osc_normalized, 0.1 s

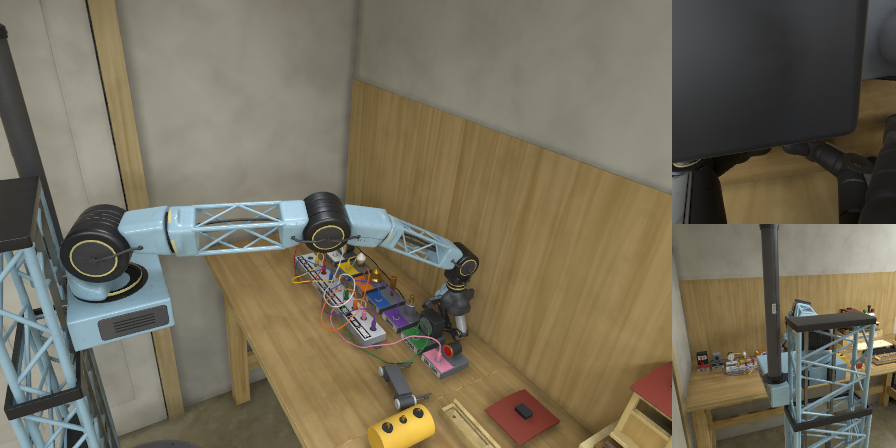R 988 -182 3, 8 1 -100, 20 98 3, 9, tips 0 -25 156, 30 121 160, 0 7 156, -30 117 163. Base. Camera 112 -981 973, 42 77 -47, 89 -46 5

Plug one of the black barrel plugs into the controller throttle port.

[0.000, 0.000, 0.000, 0.000, 0.000, 0.000, 1.00, 0.000, 0.009, 0.004, 0.000, -0.016, 0.011, 0.000, -0.008, 0.006, 0.000, -0.014, 0.011, 0.000, 0.000, 0.000]
